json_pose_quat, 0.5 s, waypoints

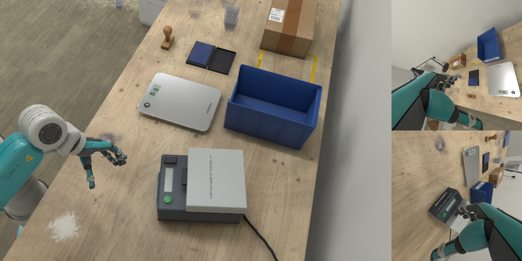R 275 -337 209, 7 -61 -79, 77 54 -35, 63, tips 10 -8 81, 14 69 82, 3 70 83, -8 70 80, -19 69 68. L 415 -33 440, 0 0 -100, -100 0 0, 63, tips 10 8 81, 14 -69 82, 3 -70 83, -8 -70 80, -19 -69 68. Camera 266 -670 810, 30 48 -83, 89 -45 6
{"right": {"position": [0.275, -0.337, 0.209], "rotation": [0.167, 0.390, 0.861, -0.280], "gripper": 0.063, "thumb": [0.010, -0.008, 0.081], "index": [0.014, 0.069, 0.082], "middle": [0.003, 0.070, 0.083], "ring": [-0.008, 0.070, 0.080], "little": [-0.019, 0.069, 0.068]}, "left": {"position": [0.415, -0.033, 0.440], "rotation": [0.000, -0.707, 0.707, 0.002], "gripper": 0.063, "thumb": [0.010, 0.008, 0.081], "index": [0.014, -0.069, 0.082], "middle": [0.003, -0.070, 0.083], "ring": [-0.008, -0.070, 0.080], "little": [-0.019, -0.069, 0.068]}}

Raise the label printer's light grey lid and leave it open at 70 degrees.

{"right": {"position": [0.313, -0.356, 0.182], "rotation": [0.271, 0.086, 0.847, -0.449]}, "left": {"position": [0.416, -0.033, 0.440], "rotation": [0.000, -0.707, 0.707, 0.001]}}
